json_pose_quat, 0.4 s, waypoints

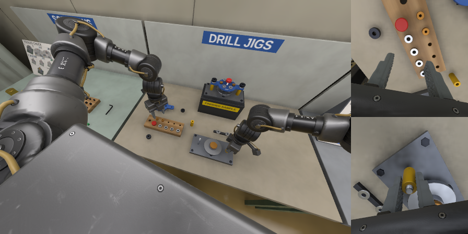R 470 -127 73, 0 1 -100, -98 20 0, 21. L 441 309 170, 0 0 -100, 89 -45 0, 51. Base. Head 27 54. Camera 116 33 711, 52 27 -81, 45 -89 0
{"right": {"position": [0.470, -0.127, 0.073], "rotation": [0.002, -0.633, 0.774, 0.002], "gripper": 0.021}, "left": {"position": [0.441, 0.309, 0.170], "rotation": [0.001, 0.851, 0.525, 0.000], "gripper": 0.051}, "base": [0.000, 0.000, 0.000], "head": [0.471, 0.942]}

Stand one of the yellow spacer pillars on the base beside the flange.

{"right": {"position": [0.470, -0.127, 0.062], "gripper": 0.000}, "left": {"position": [0.440, 0.309, 0.171]}}
